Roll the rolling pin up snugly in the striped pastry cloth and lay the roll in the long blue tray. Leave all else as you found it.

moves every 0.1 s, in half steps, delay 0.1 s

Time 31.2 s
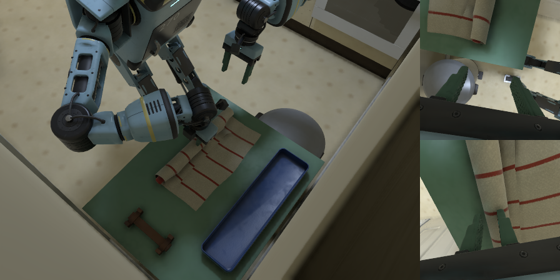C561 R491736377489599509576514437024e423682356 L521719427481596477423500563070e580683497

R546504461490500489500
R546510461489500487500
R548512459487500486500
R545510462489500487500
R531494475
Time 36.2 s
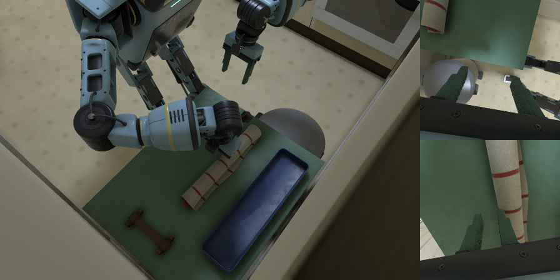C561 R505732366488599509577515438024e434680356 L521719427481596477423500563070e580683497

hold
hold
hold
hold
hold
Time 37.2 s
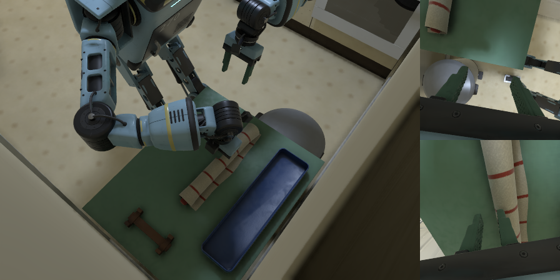C561 R505732366488599509577515438024e434680356 L521719427481596477423500563070e580683497

hold
hold
hold
hold
hold
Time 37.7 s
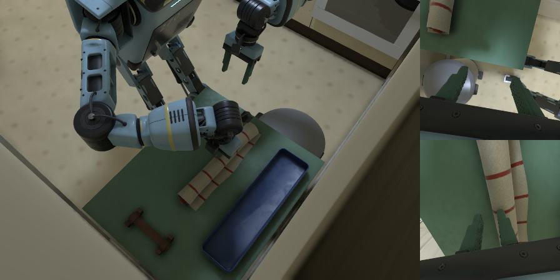C561 R505732366488599509577515438024e434680356 L521719427481596477423500563070e580683497

hold
hold
hold
hold
hold
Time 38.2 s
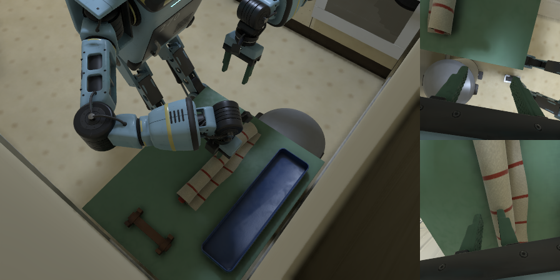C561 R505732366488599509577515438024e434680356 L521719427481596477423500563070e580683497

hold
hold
hold
hold
hold
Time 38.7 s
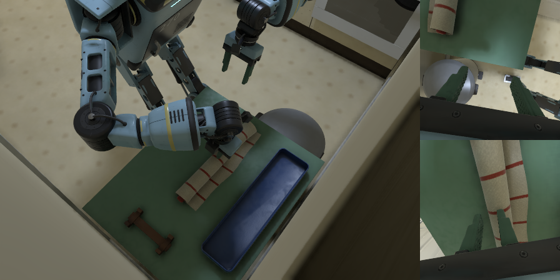C561 R505732366488599509577515438024e434680356 L521719427481596477423500563070e580683497

hold
hold
hold
hold
hold
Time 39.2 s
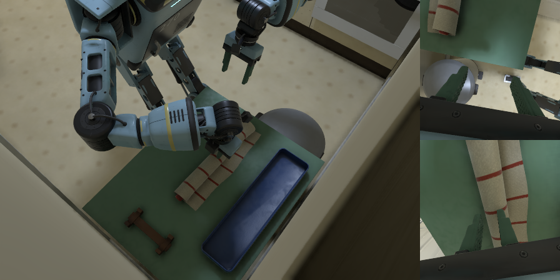C561 R505732366488599509577515438024e434680356 L521719427481596477423500563070e580683497

hold
hold
hold
R511518490
R524532480500502500500
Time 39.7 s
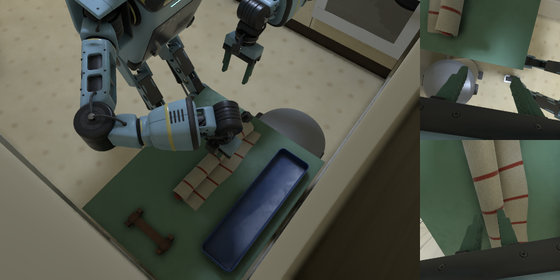C561 R505732366488599509577515438024e434680356 L521719427481596477423500563070e580683497

R537526471
R545512464
R545506462
R545504462499500498500
R548502461494500492500
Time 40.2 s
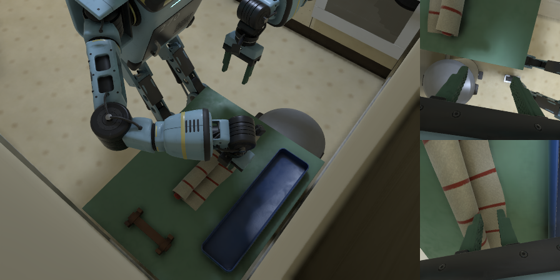C561 R516737357488599510576516437024e447683358 L521719427482596477423500563070e580683497

R550502460489500489500e533492509
R551502458487500486500e529490508
R548498459487500486500
R535484470490500489500
R519466484495498495521
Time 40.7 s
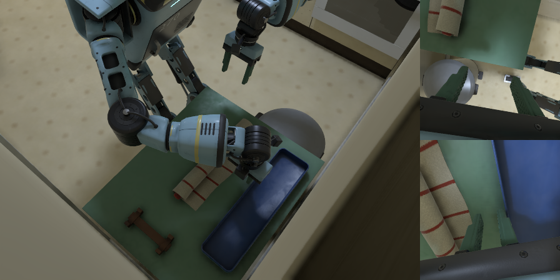C561 R528737347497600502577503436024e454682360 L521719427481596477423500563070e580683497

R493468504
R473480522498500499540
R463490529501502498528
R463492529
R476494518500500500500
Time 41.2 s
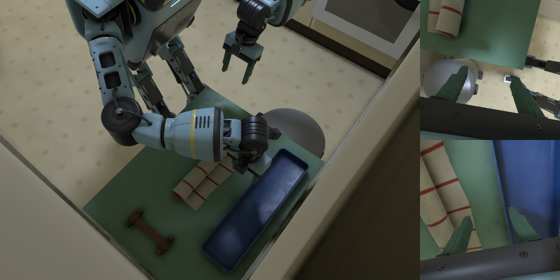C561 R524731350501600500577499437066e446680358 L521719427481596477423500563070e580683497

hold
hold
hold
R465502530505500505485
R430502562510500511470e447496490
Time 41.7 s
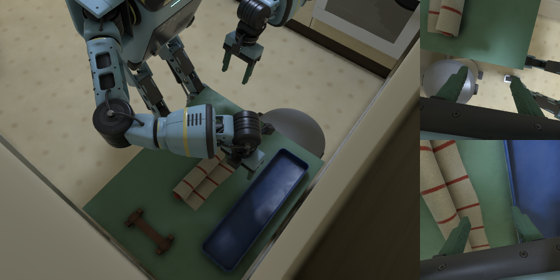C561 R522730352500600500577500437066e443680357 L521719427481596477423500563070e580683497

R415502570510500511500
R415502568510500511473
R423512564510500511500
R441522550510500511500
R481526518
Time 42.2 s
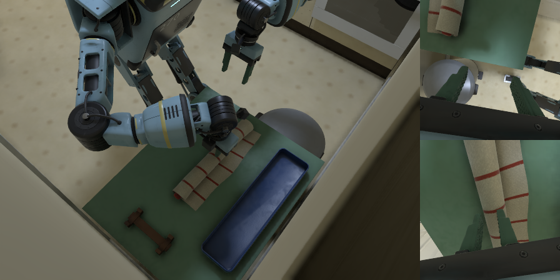C561 R502732368491599507577511437024e430680356 L521719427481596477423500563070e580683497

R519524482
R542516466
R546514461
R548514461500498500500e546496504
R548516461497500497500e542498505
